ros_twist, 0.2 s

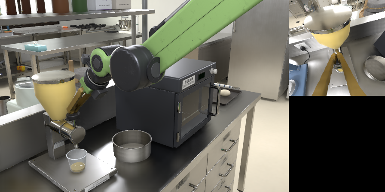R 485 -537 249, 46 -55 -69, -77 -64 0, 0. Camera 389 304 577, -14 -93 -33, -99 15 0

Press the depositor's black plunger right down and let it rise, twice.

twist: {linear: {x: 0.000, y: 0.000, z: -0.005}, angular: {x: 0.00, y: 0.00, z: 0.00}}
gripper: {position: 0.000}
